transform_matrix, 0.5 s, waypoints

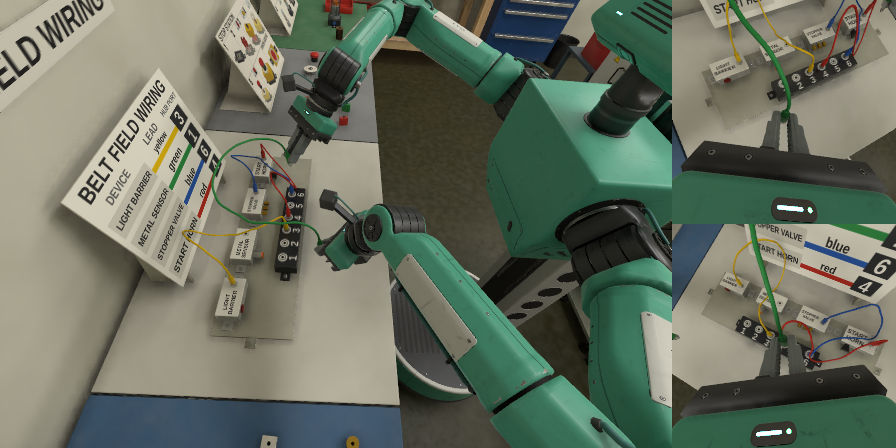R 655 -52 1086, 47 32 -83, 57 -82 1, 11. L 568 169 1043, 48 -33 -81, -57 -82 0, 11. Base. Camera 577 527 1591, -5 -61 -79, -100 -2 7
right matrix: 0.673 0.575 0.466 0.655 0.479 -0.818 0.318 -0.052 0.565 0.009 -0.825 1.086; gripper: 0.011
left matrix: 0.665 -0.575 0.477 0.568 -0.469 -0.818 -0.333 0.169 0.582 -0.002 -0.814 1.043; gripper: 0.011
base: 0.000 0.000 0.000

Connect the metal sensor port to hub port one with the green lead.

right matrix: 0.579 0.579 0.574 0.682 0.419 -0.815 0.399 -0.021 0.699 0.010 -0.715 1.083; gripper: 0.000
left matrix: 0.575 -0.574 0.583 0.584 -0.406 -0.819 -0.406 0.166 0.710 -0.004 -0.704 1.042; gripper: 0.000
base: 0.000 0.001 -0.001
